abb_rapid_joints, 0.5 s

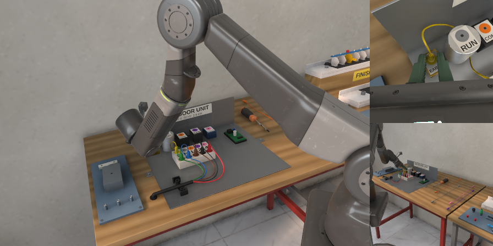R joints 3 62 82 -75 42 126, 697 -196 824, 26 -66 -70, -92 -38 2, 19. Torso joints 438. Base. Camera 167 496 1333, 43 -78 -46, -89 -44 -10
MoveAbsJ [3.1,61.9,81.9,-75.0,42.2,125.7], vmax, fine, tool0;
g_MoveTo 18.6;
Set_torso [437.6];
Set_base [0.0,0.0,0.0];

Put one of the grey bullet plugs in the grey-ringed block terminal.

MoveAbsJ [1.5,59.7,82.8,-72.0,43.5,124.8], vmax, fine, tool0;
Set_base [-0.1,0.0,0.0];
